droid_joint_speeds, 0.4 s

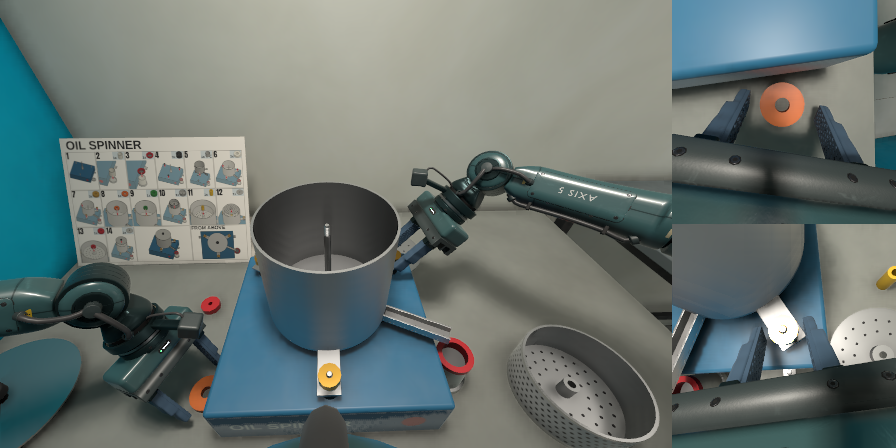R joints 84 50 -89 93 -59 65 -62, 482 -130 131, -7 64 -77, 99 11 0, 41. L joints 94 70 -116 129 -85 59 -57, 302 203 37, -12 -34 -93, -94 35 0, 70. Torso joints 274. Base. Head -2 38. Camera 115 -3 495, 79 -3 -62, -3 -100 0

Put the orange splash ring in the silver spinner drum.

[0.00, 0.00, 0.00, 0.00, 0.00, 0.00, 0.00, 0.63, -0.12, -0.04, -0.04, -0.06, -0.10, -0.11, -0.01, 0.36, 0.000, 0.000, 0.000, 0.000, 0.00, 0.00]
